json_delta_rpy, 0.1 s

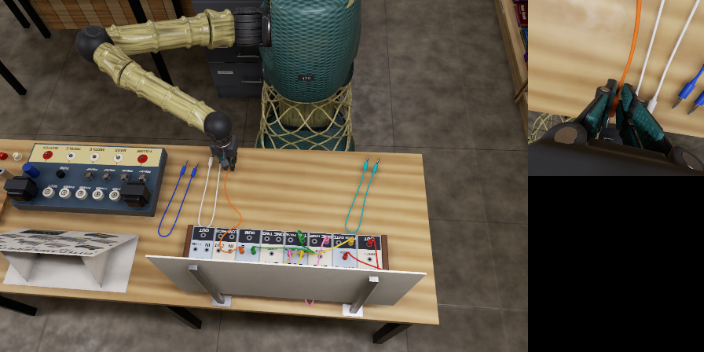R 532 -253 895, -2 1 -100, -10 -99 -1, 12. Base. Camera 1233 19 2160, -46 -10 -88, -8 99 -7

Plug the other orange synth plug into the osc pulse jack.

{"arm": {"position": {"x": 3.9, "y": 5.9, "z": 26.5}, "rotation": {"roll": 0.0, "pitch": -1.6, "yaw": 0.0}, "grip": 0.00}}
